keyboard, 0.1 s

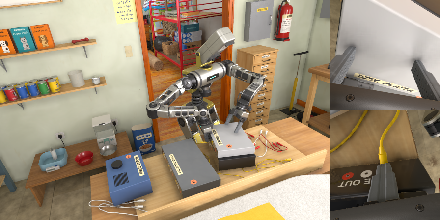R 179 833 1134, 10 99 0, -16 2 99, 0. L 325 745 1122, -44 89 -15, 31 0 -95, 88. Base. Camera 897, -5 47 88, 99 10 0

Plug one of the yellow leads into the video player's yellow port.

B 0 0 0.1
